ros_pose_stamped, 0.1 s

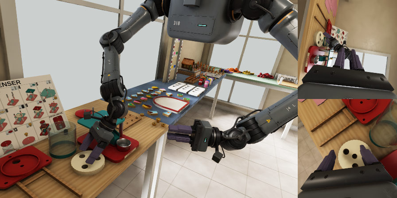R 546 -52 71, 56 -11 -82, -19 -98 0, 77. L 377 199 238, 70 -71 0, 0 0 100, 20. Base. Camera 844 502 550, -69 -63 -35, -70 70 12
right_pose: {position: {x: 0.5458, y: -0.0518, z: 0.0714}, orientation: {x: 0.950, y: -0.092, z: 0.298, w: 0.028}}
right_gripper: {position: 0.0768}
left_pose: {position: {x: 0.3766, y: 0.1990, z: 0.2383}, orientation: {x: 0.653, y: 0.267, z: 0.268, w: 0.656}}
left_gripper: {position: 0.0198}
base: {forward: 0.0000, left: 0.0000, turn_left: 0.000}

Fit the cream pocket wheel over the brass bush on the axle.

right_pose: {position: {x: 0.5467, y: -0.0590, z: 0.0655}, orientation: {x: 0.958, y: -0.110, z: 0.264, w: 0.028}}
right_gripper: {position: 0.0599}
left_pose: {position: {x: 0.3766, y: 0.1991, z: 0.2383}, orientation: {x: 0.653, y: 0.267, z: 0.268, w: 0.656}}
base: {forward: 0.0000, left: -0.0002, turn_left: 0.000}
